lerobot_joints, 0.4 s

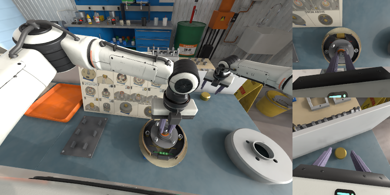R joints 91 33 -109 54 -99 61 -123, 693 -370 82, 35 -20 -91, -49 -87 0, 80. L joints 101 4 -97 103 101 -82 103, 336 -51 151, -1 1 -100, 10 -99 -1, 23. Torso joints 369. Base. Head 6 47. Camera 149 8 537, 68 7 -73, 11 -99 0
{"right_j1.pos": 90.5, "right_j2.pos": 33.2, "right_j3.pos": -108.7, "right_j4.pos": 53.9, "right_j5.pos": -99.1, "right_j6.pos": 60.7, "right_j7.pos": -123.4, "right_grip.pos": 62, "left_j1.pos": 101.5, "left_j2.pos": 4.2, "left_j3.pos": -97.4, "left_j4.pos": 102.6, "left_j5.pos": 100.6, "left_j6.pos": -81.6, "left_j7.pos": 102.6, "left_grip.pos": 18, "t1.pos": 368.7, "forward.pos": 0.0, "left.pos": 0.0, "turn_left.pos": 0.0, "pan.pos": 6.2, "tilt.pos": 47.0}

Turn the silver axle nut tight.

{"right_j1.pos": 90.6, "right_j2.pos": 33.2, "right_j3.pos": -108.7, "right_j4.pos": 53.9, "right_j5.pos": -99.1, "right_j6.pos": 60.8, "right_j7.pos": -123.4, "right_grip.pos": 62, "left_j1.pos": 98.9, "left_j2.pos": 4.8, "left_j3.pos": -95.1, "left_j4.pos": 102.7, "left_j5.pos": 98.7, "left_j6.pos": -84.1, "left_j7.pos": 54.0, "left_grip.pos": 0, "t1.pos": 368.5, "forward.pos": 0.0, "left.pos": 0.0, "turn_left.pos": 0.0, "pan.pos": 6.3, "tilt.pos": 46.9}
